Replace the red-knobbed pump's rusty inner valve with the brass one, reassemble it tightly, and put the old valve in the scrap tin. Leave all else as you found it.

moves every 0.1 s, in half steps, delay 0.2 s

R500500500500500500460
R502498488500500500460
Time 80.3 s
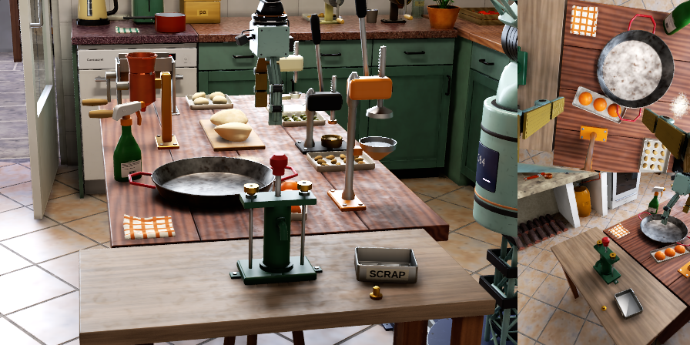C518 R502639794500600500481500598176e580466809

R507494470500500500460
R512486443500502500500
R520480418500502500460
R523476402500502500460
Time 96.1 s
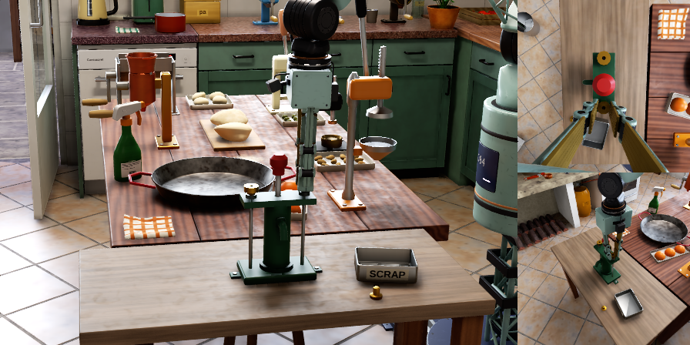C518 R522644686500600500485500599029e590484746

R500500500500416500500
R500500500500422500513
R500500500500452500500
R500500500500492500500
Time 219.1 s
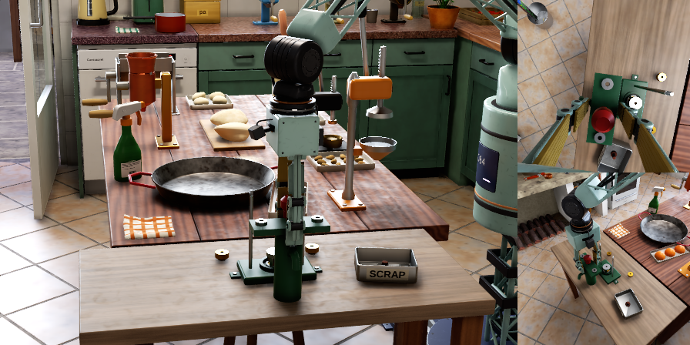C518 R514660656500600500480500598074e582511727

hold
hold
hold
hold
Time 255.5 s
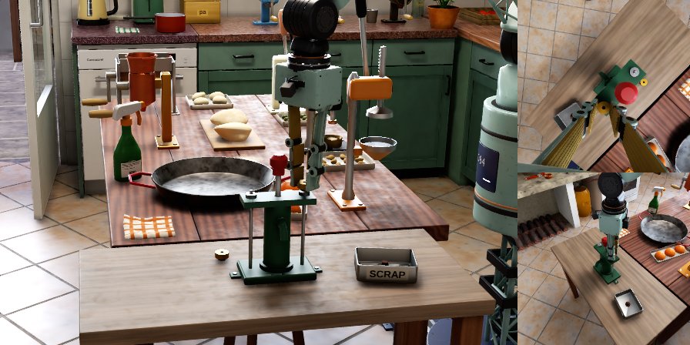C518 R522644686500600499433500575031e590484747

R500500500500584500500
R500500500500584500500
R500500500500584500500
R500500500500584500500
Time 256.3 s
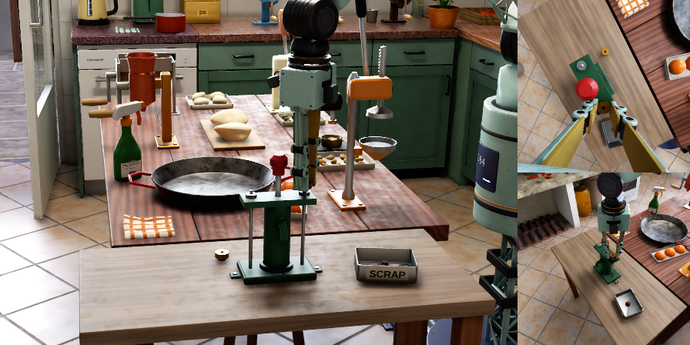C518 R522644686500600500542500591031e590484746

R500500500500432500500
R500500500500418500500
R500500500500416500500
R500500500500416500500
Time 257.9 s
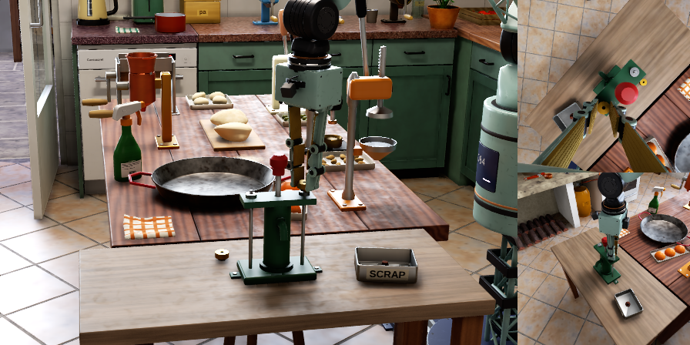C518 R522644686500600500433500574029e590484747

R500500500500584500500
R500500500500584500500
R500500500500584500500
R500500500500584500500
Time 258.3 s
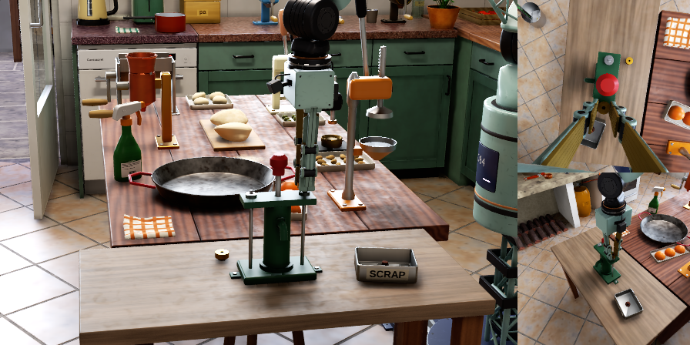C518 R522644686500600500482500598029e590484746

R500500500500578500513
R500500500500548500500
R500500500500510500500
R500500500500464500500
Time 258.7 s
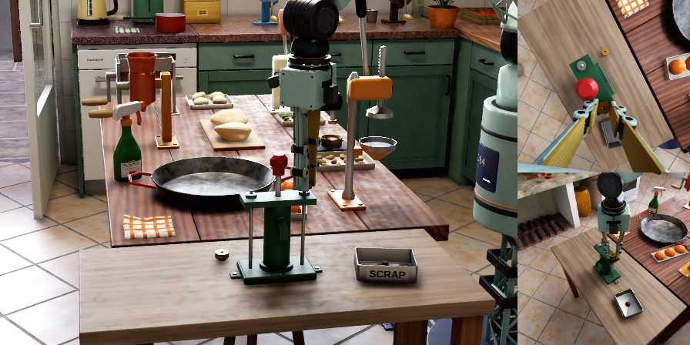C518 R522644686500600500548500588029e590484746

R500500500500432500500
R500500500500418500500
R500500500500416500500
R500500500500414500500
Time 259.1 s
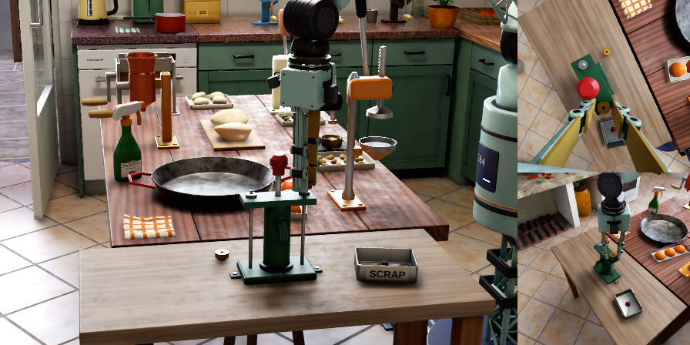C518 R522644686500600500532500595042e590484746

R500500500500414500500
R500500500500416500500
R500500500500416500500
R500500500500416500500
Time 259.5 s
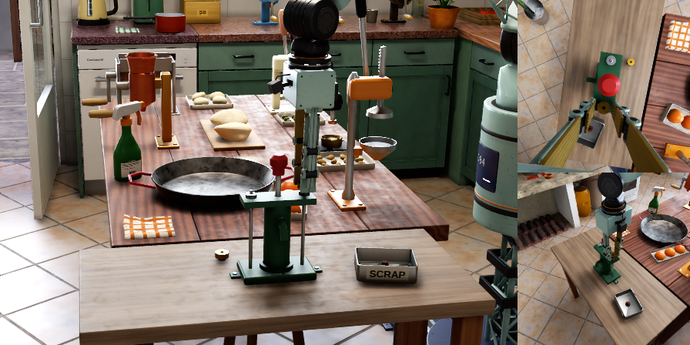C518 R522644686500600500470500595042e590484746

R500500500500422500470
R500500500500454500500
R500500500500492500500
R500500500500536500500
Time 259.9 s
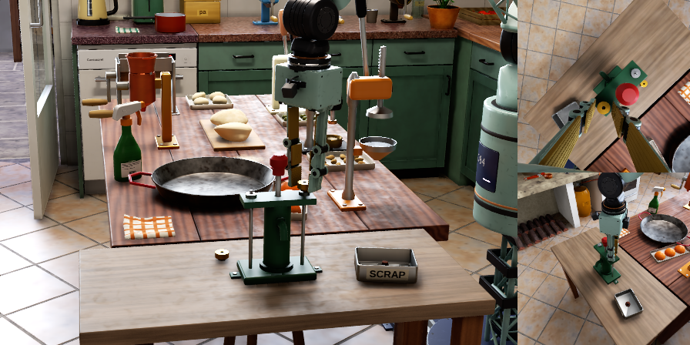C518 R522644686500600500421500561042e590484747

R500500500500568500500
R500500500500582500500
R500500500500584500500
R500500500500584500500
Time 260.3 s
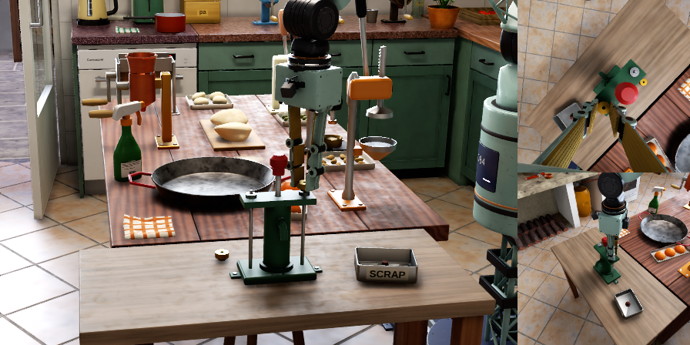C518 R522644686500600500433500575029e590484747

R500500500500584500500
R500500500500584500500
R500500500500584500500
R500500500500584500500
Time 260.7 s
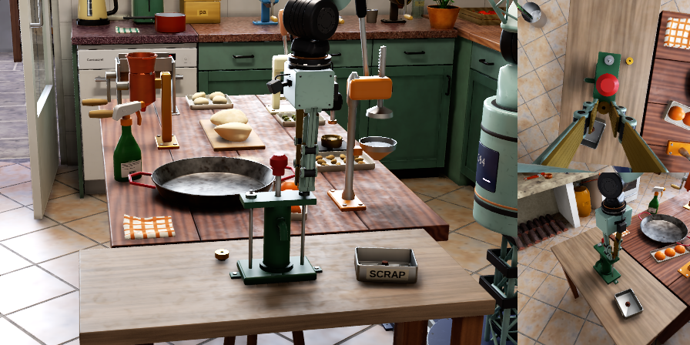C518 R522644686500600500489500599029e590484746

R500500500500580500500
R500500500500550500500
R500500500500518500500
hold
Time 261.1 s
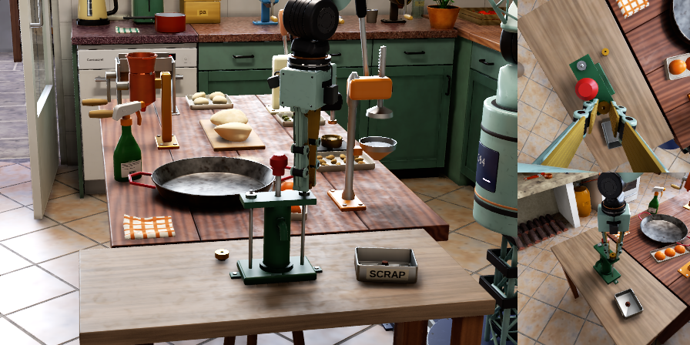C518 R522644686500600500548500588029e590484746

hold
R500500500500498500513
R500500500500490500500
R500500500500462500500
R500500500500432500500
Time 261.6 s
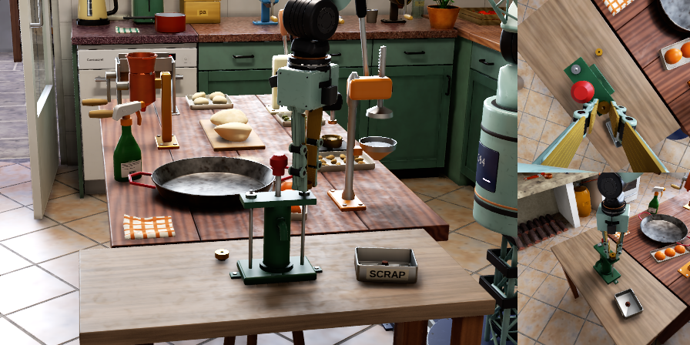C518 R522644686500600500554500584029e590484746

R500500500500418500500
R500500500500416500500
R500500500500416500500
R500500500500416500500
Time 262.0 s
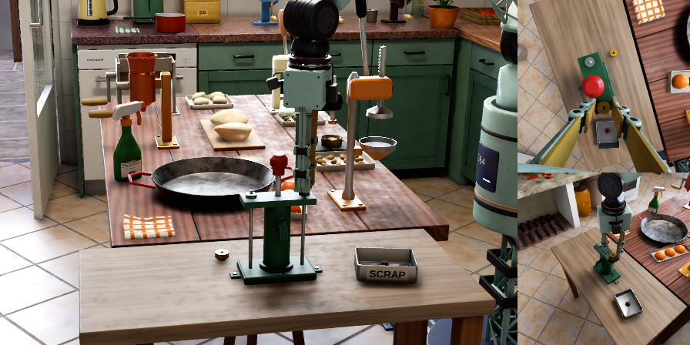C518 R522644686500600500524500597042e590484746

R500500500500416500500
R500500500500416500500
R500500500500416500500
R500500500500422500470
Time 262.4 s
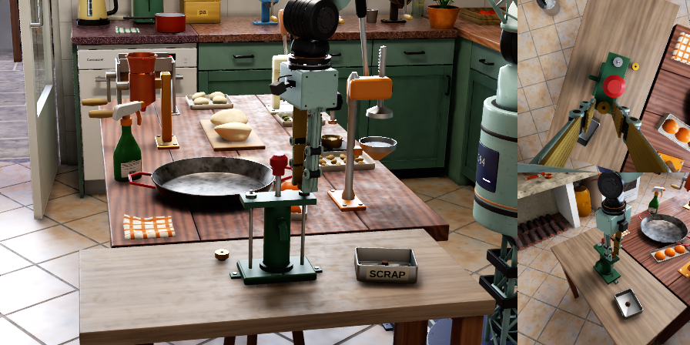C518 R522644686500600500463500593042e590484747

R500500500500452500500
R500500500500492500500
R500500500500536500500
R500500500500568500500
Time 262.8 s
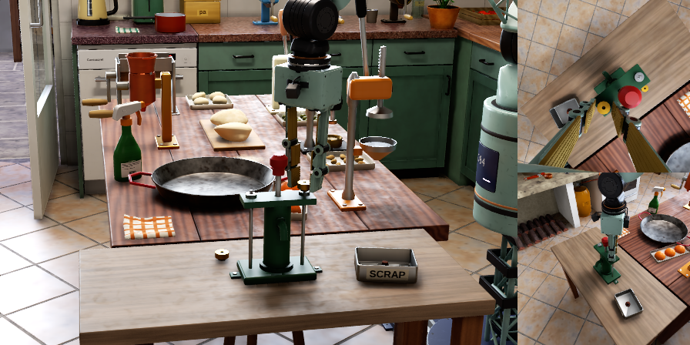C518 R522644686500600500418500557042e590484747

R500500500500582500500
R500500500500586500500
R500500500500586500500
R500500500500584500500
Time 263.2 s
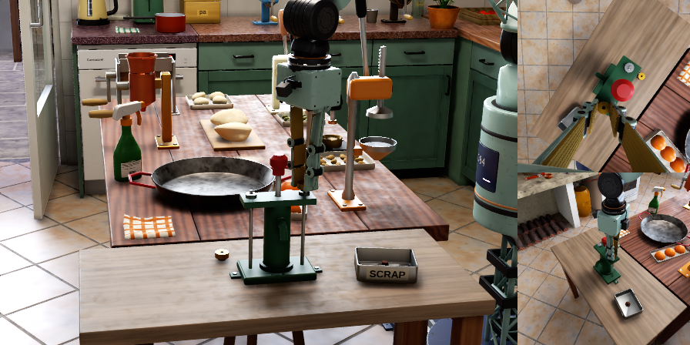C518 R522644686500600500439500579029e590484747

R500500500500584500500
R500500500500584500500
R500500500500584500500
R500500500500578500513
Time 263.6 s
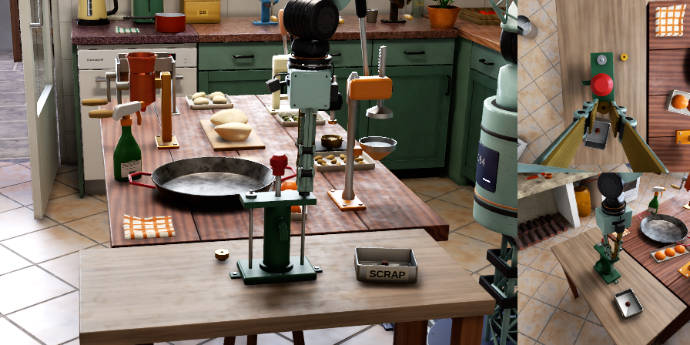C518 R522644686500600500505500600029e590484746

R500500500500548500500
R500500500500508500500
R500500500500464500500
R500500500500432500500
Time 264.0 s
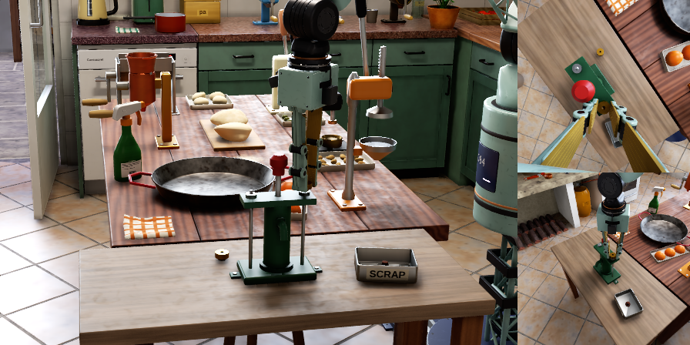C518 R522644686500600500554500584035e590484746

R500500500500418500500
R500500500500416500500
R500500500500416500500
R500500500500416500500
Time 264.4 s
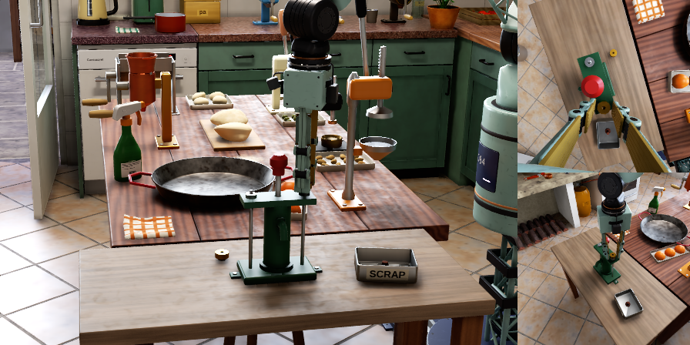C518 R522644686500600500524500597042e590484746

R500500500500416500500
R500500500500416500500
R500500500500416500500
R500500500500422500470
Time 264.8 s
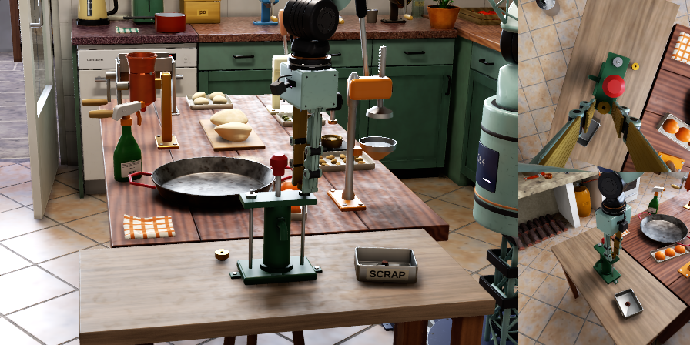C518 R522645686500600500463500593042e590484747

R500500500500452500500
R500500500500490500500
R500500500500536500500
R500500500500568500500
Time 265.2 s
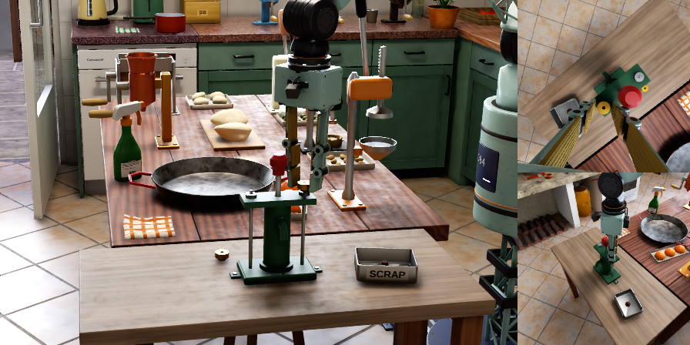C518 R522644686500600500417500556040e590484747

R500500500500582500500
R500500500500586500500
R500500500500586500500
R500500500500584500500
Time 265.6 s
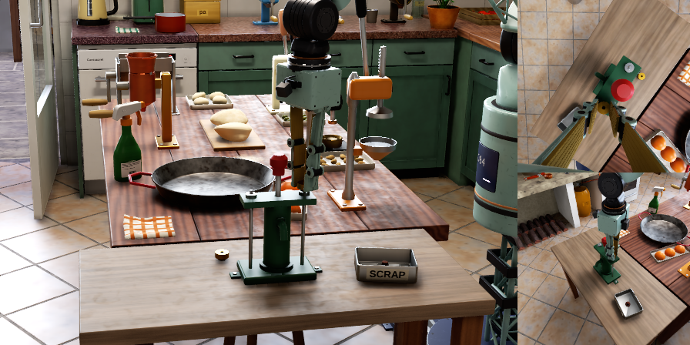C518 R522645686500600500445500584029e590484747

R500500500501584498500
R500500500501584498500
R500500500500584500500
R500500500500578500500
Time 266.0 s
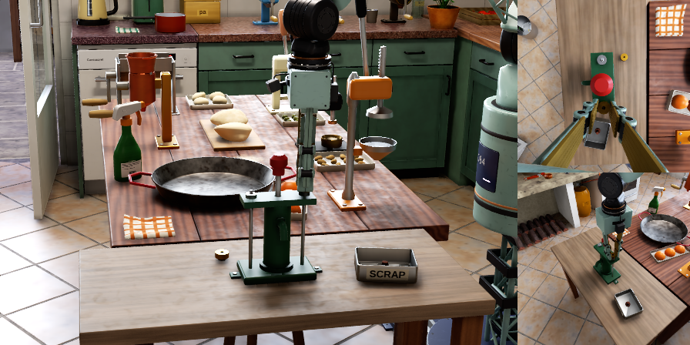C518 R522645686500600500505500600029e590484746

R500500500500550500500
hold
hold
R500500500500500500500
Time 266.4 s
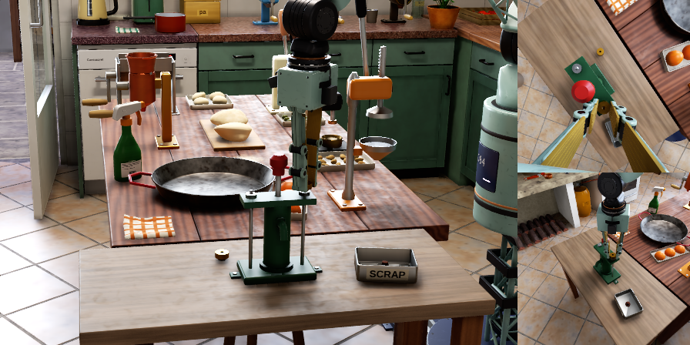C518 R522645686500600500552500585029e590485746

hold
R500500500500500500513
R500500500500498500500
R500500500500490500500
R500500500500462500500
R500500500500434500500
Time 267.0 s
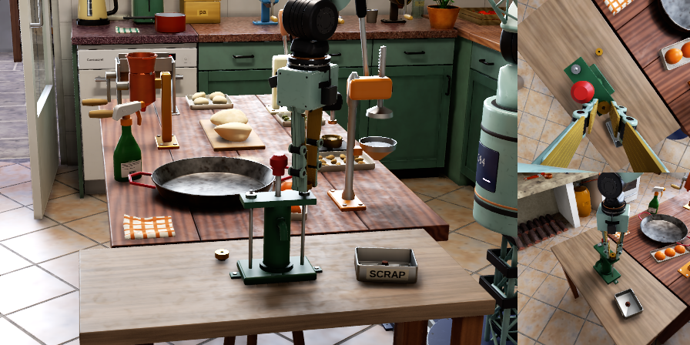C518 R522645686500600500554500584037e590485746

R500500500500418500500
R500500500500416500500
R500500500500416500500
R500500500500416500500
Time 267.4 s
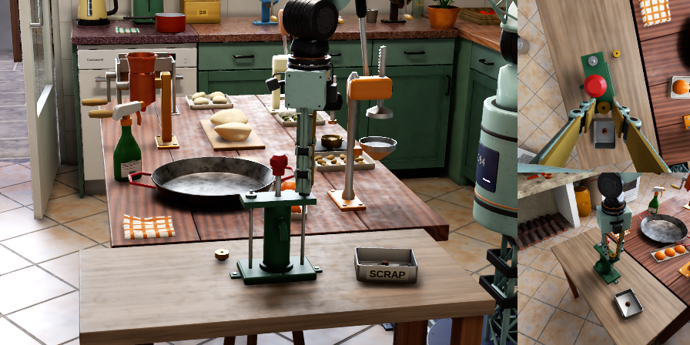C518 R522645686500600500516500599042e590485746

R500500500500416500500
R500500500500416500500
R500500500500416500500
R500500500500422500470
